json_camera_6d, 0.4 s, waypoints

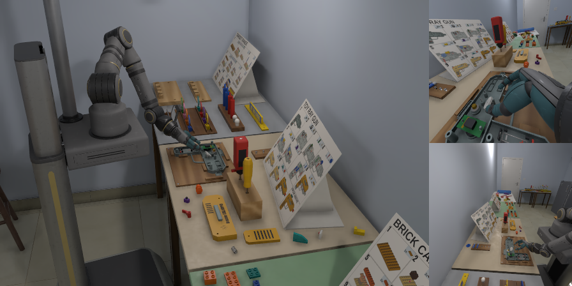R -60 10 1789, 80 45 41, 19 45 -87, 28, tips 13 10 105, 13 66 105, 5 36 62. Base. Camera 901, -1 -89 -46
{"arm": {"position": [-0.060, 0.010, 1.789], "rotation": [0.572, -0.775, -0.270, 0.193, 0.447, -0.874], "gripper": 0.028, "thumb": [0.013, 0.010, 0.105], "index": [0.013, 0.066, 0.105], "middle": [0.005, 0.036, 0.062]}, "base": [0.000, 0.000, 0.000]}

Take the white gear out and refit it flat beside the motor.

{"arm": {"position": [-0.062, 0.034, 1.794], "rotation": [0.517, -0.800, -0.304, 0.192, 0.454, -0.870], "gripper": 0.028, "thumb": [0.013, 0.011, 0.105], "index": [0.013, 0.067, 0.105], "middle": [0.005, 0.036, 0.063]}, "base": [0.000, 0.000, 0.000]}
